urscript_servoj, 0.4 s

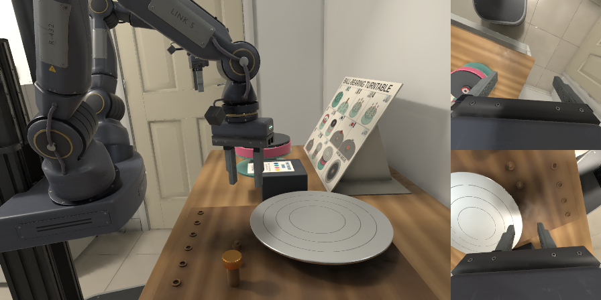R joints 8 18 -8 107 -22 51 -53, 411 -330 114, 0 0 -100, -78 62 0, 44. L joints -16 7 -13 97 -19 78 8, 402 263 267, 0 0 -100, 0 100 0, 110. Torso joints 466. Base. Camera 282 -843 329, 17 95 -28, 98 -20 -8
servoj([0.1341, 0.3211, -0.1313, 1.8736, -0.3839, 0.8934, -0.9253]) # right
rq_move(153) # right
servoj([-0.2826, 0.1185, -0.2184, 1.7015, -0.3308, 1.3606, 0.1410]) # left
rq_move(0) # left
set_torso([0.466])
set_base([0.000, 0.000, 0.0000])

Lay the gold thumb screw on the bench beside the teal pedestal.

servoj([0.3795, 0.2789, -0.1829, 1.8478, -0.3326, 0.8582, -1.3014]) # right
set_base([0.000, 0.000, 0.0003])
